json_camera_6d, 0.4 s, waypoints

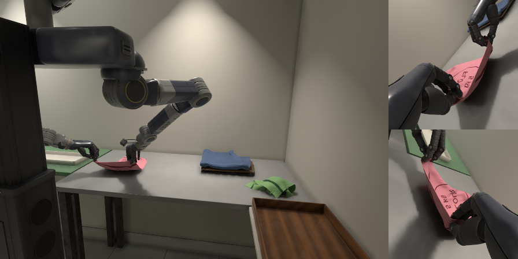R -322 172 1109, -15 93 34, -65 -35 68, 0, tips 13 50 120, 18 57 125, 3 54 123, -13 52 121, -28 54 109. L -521 153 1119, 29 84 46, -69 51 -51, 0, tips 13 -54 118, 25 -50 123, 4 -59 126, -13 -51 122, -27 -53 109. Base. Camera 1259, 2 -98 -21
{"right": {"position": [-0.322, 0.172, 1.109], "rotation": [-0.747, 0.124, -0.653, -0.648, -0.350, 0.676], "gripper": 0.000, "thumb": [0.013, 0.050, 0.120], "index": [0.018, 0.057, 0.125], "middle": [0.003, 0.054, 0.123], "ring": [-0.013, 0.052, 0.121], "little": [-0.028, 0.054, 0.109]}, "left": {"position": [-0.521, 0.153, 1.119], "rotation": [0.659, 0.170, -0.733, -0.695, 0.512, -0.506], "gripper": 0.000, "thumb": [0.013, -0.054, 0.118], "index": [0.025, -0.050, 0.123], "middle": [0.004, -0.059, 0.126], "ring": [-0.013, -0.051, 0.122], "little": [-0.027, -0.053, 0.109]}, "base": [0.000, 0.000, 0.000]}

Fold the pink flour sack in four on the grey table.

{"right": {"position": [-0.315, 0.108, 1.094], "rotation": [-0.779, 0.113, -0.617, -0.584, -0.490, 0.647], "gripper": 0.000, "thumb": [0.020, 0.073, 0.106], "index": [0.019, 0.037, 0.116], "middle": [0.005, 0.048, 0.121], "ring": [-0.013, 0.052, 0.121], "little": [-0.028, 0.054, 0.109]}, "left": {"position": [-0.515, 0.090, 1.115], "rotation": [0.689, 0.162, -0.707, -0.652, 0.564, -0.507], "gripper": 0.000, "thumb": [0.019, -0.073, 0.107], "index": [0.020, -0.038, 0.117], "middle": [0.005, -0.046, 0.120], "ring": [-0.013, -0.052, 0.122], "little": [-0.027, -0.053, 0.109]}, "base": [0.000, 0.000, 0.000]}
